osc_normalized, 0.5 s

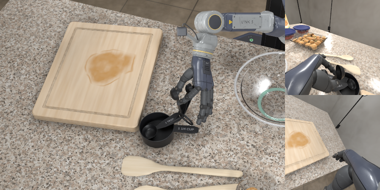R 592 2 256, 0 0 -100, 100 0 0, 96, tips 15 -12 123, 21 106 124, 4 106 125, -13 107 122, -28 104 102. L 618 544 140, 68 1 -73, 4 -100 2, 54, tips 20 -28 125, 21 -55 126, 4 -139 114, -16 -134 108, -36 -120 89. Camera 905 1315 1264, -14 -59 -80, -93 36 -11

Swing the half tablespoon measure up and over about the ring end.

[0.000, 0.000, 0.000, 0.000, 0.000, 0.000, -1.00, 0.000, 0.000, 0.000, 0.000, 0.000, 0.000, 0.000, 0.000, 0.000, 0.000, 0.000, 0.000, 0.000, 0.000, 0.000, -0.064, -0.007, 0.001, 0.007, -0.221, 0.001, -0.07, 0.000, 0.000, 0.000, 0.000, 0.000, 0.000, 0.000, 0.000, 0.000, 0.000, 0.000, 0.000, 0.000, 0.000, 0.000]
